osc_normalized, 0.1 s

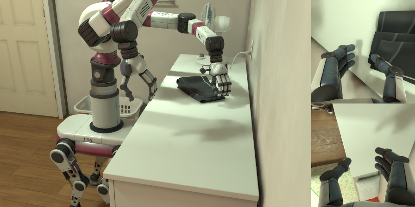R 388 -504 976, 24 0 -97, 97 -1 24, 59, tips 0 -40 145, 23 38 147, 0 38 147, -23 38 147. L 660 -83 851, 19 -26 -95, -54 78 -32, 41, tips 0 30 145, 23 -28 147, 0 -29 147, -23 -28 147. Camera 682 -1517 1400, -21 89 -40, 97 23 0

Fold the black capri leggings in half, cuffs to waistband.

[0.000, 0.000, 0.000, 0.000, 0.000, 0.000, 0.05, 0.000, 0.000, 0.000, 0.000, 0.000, 0.000, 0.000, 0.000, 0.000, 0.000, 0.000, 0.000, 0.005, -0.020, 0.029, 0.000, 0.000, 0.000, 0.21, 0.000, 0.000, 0.000, 0.000, 0.000, 0.000, 0.000, 0.000, 0.000, 0.000, 0.000, 0.000]
